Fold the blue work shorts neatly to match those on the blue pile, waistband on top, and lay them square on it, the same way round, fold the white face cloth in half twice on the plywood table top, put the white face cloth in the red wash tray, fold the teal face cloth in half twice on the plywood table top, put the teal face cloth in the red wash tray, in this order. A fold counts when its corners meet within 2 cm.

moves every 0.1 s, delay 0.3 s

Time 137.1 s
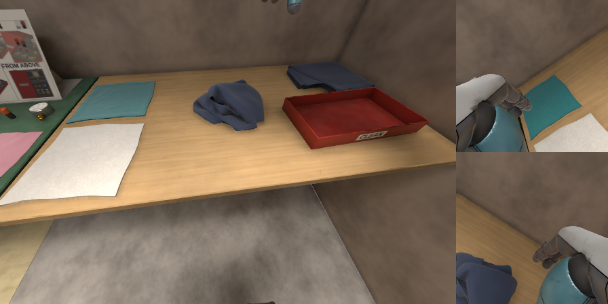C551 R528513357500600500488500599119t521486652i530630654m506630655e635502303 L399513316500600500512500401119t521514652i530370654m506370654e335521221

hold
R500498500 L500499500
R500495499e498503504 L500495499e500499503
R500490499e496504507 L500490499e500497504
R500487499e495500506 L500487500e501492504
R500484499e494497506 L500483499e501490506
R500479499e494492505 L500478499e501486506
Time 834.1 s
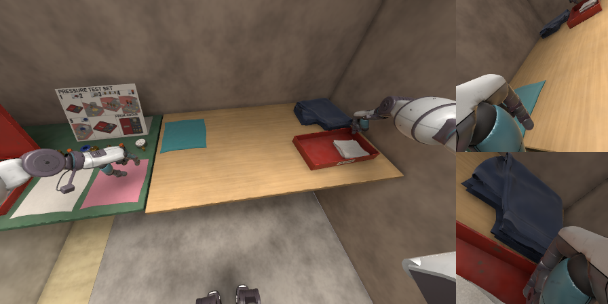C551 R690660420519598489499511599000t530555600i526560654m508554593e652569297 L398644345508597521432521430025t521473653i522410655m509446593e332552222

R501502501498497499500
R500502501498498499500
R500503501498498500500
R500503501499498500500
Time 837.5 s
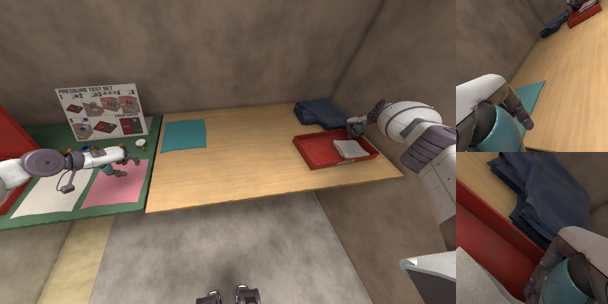C551 R691672421524595482485522597000t530555600i526560654m508554593e636578312 L398644345508597521432521430025t521473653i522410655m509446593e332552222

R501500497
R500500497500499499500
R500501497m499500500
R501501497
R501501497
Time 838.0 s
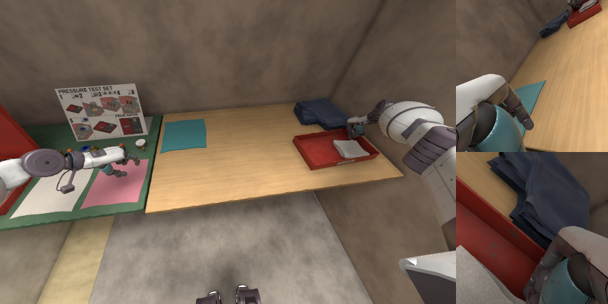C551 R692672420524595482485522596000t530555600i526560654m509555593e637578311 L398644345508597521432521430025t521473653i522410655m509446593e332552222

R501500498
R501501498
R501501497
R501501497
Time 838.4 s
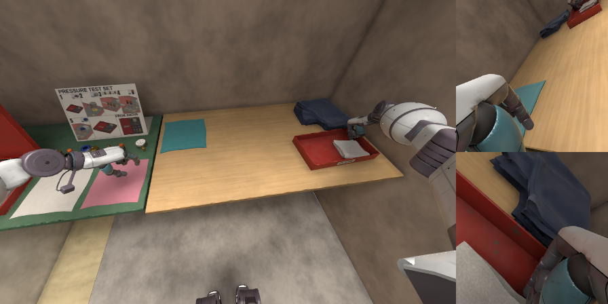C551 R692673419525595482485522596000t530555600i526560654m508555593e640577308 L398644345508597521432521430025t521473653i522410655m509446593e332552222

R501500497
R501500497
R501500497
R501500498
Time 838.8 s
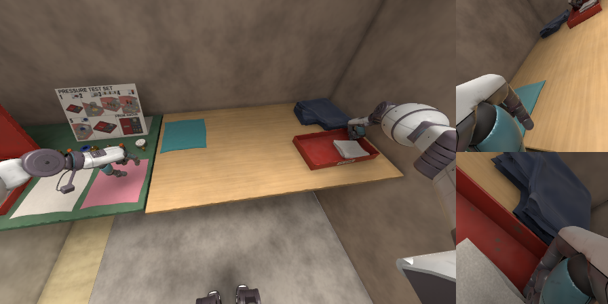C551 R692673418525595482485522596000t530555600i526560654m508555593e641577307 L398644345508597521432521430025t521473653i522410655m509446593e332552222

R501500498
R500500497
R501500497
R501500497
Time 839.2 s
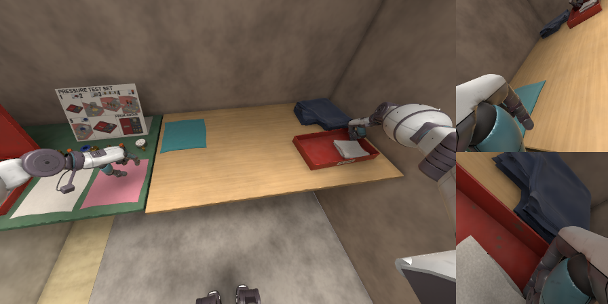C551 R693673416525595482485522596000t530555600i526560654m508555593e643577305 L398644345508597521432521430025t521473653i522410655m509446593e332552222

R501500497
hold
hold
hold
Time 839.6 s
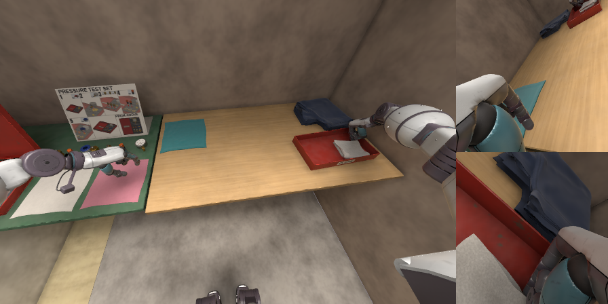C551 R693673415525595482485522596000t530555600i526560654m508555593e644577304 L398644345508597521432521430025t521473653i522410655m509446593e332552222

hold
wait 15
R500500503
R499500505
R498499508499500501500
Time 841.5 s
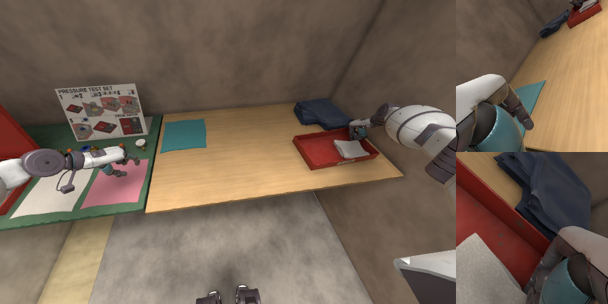C551 R693673415525595482485522596000t530555600i526560654m508555593e645576303 L398644345508597521432521430025t521473653i522410655m509446593e332552222

R498497509
R496496508
R497494504
R498490502
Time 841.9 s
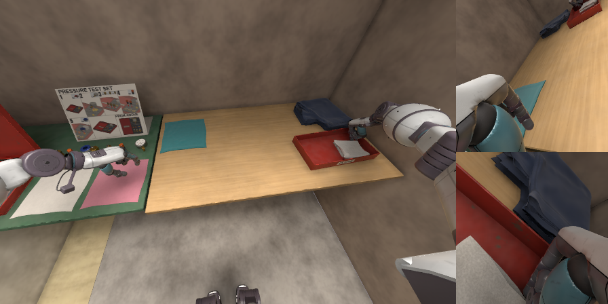C551 R693673417524595482484522596000t530555600i526560654m508555593e641577307 L398644345508597521432521430025t521473653i522410655m509446593e332552222

R499487500
R498487500
R498488500
R498489500501501501500
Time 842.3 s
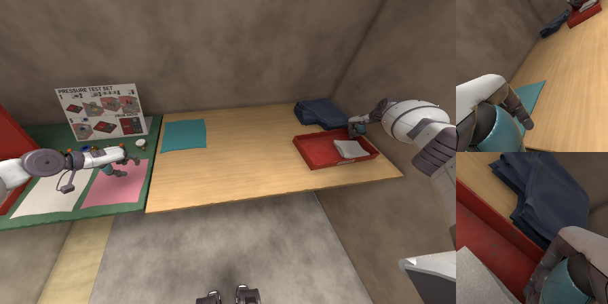C551 R692669419524595482485523596000t530555600i526560654m508555593e640576309 L398644345508597521432521430025t521473653i522410655m509446593e332552222

R498492499501502501500
R500494499502503502500
R499494499503503502500
R499494499503503502500
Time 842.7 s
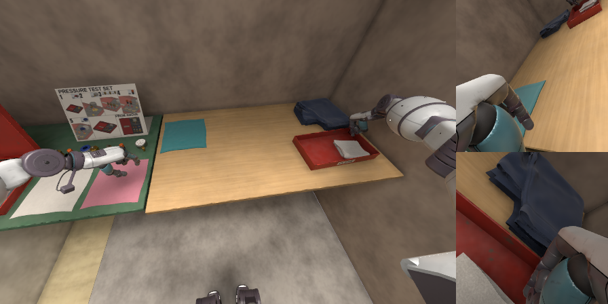C551 R691664419524596482485522597000t530555600i526560654m508555593e644573305 L398644345508597521432521430025t521473653i522410655m509446593e332552222

R499494499502503502500
R499494500502503502500
R499494500502503502500
R500494499503504502500
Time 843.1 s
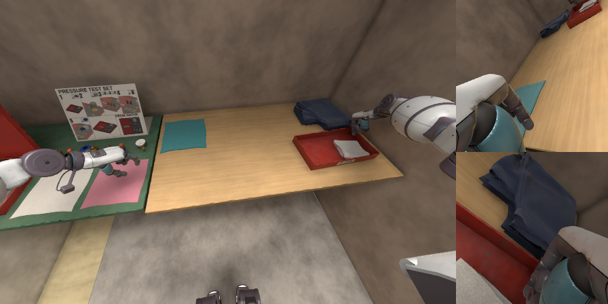C551 R690662419521597485489518598000t530555600i526560654m508555593e648572301 L398644345508597521432521430025t521473653i522410655m509446593e332552222

R499495499503504501500
R499496499502503501500
R499496499502503502500
R499496499503503502500
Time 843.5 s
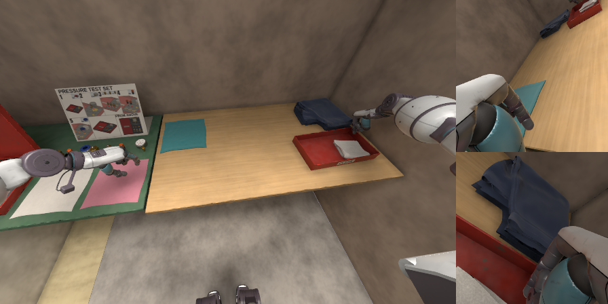C551 R690659419517598487494514599000t530555600i526560654m508555593e651570298 L398644345508597521432521430025t521473653i522410655m509446593e332552222

R500496499503503502500
R500497499502503502500e505495495
R500498499502503502500
R499498500503503502500
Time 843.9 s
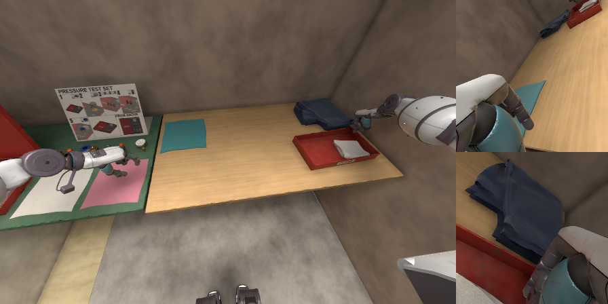C551 R689657419515598490498510599000t530555600i526560654m508555593e653569295 L398644345508597521432521430025t521473653i522410655m509446593e332552222

R499498500503503501500
R500499499502503501500
R501499499502502502500
R500499499502502501500
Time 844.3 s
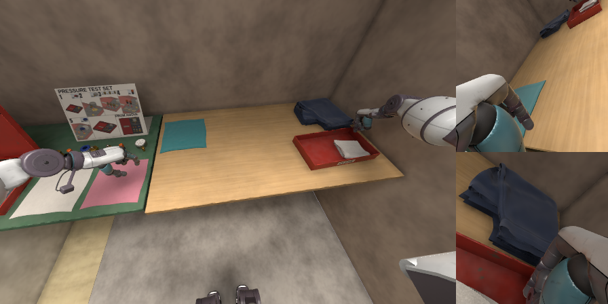C551 R689656419512599493502507600000t530555600i526560654m508555593e655567292 L398644345508597521432521430025t521473653i522410655m509446593e332552221

R500500499501502501500
hold
hold
hold
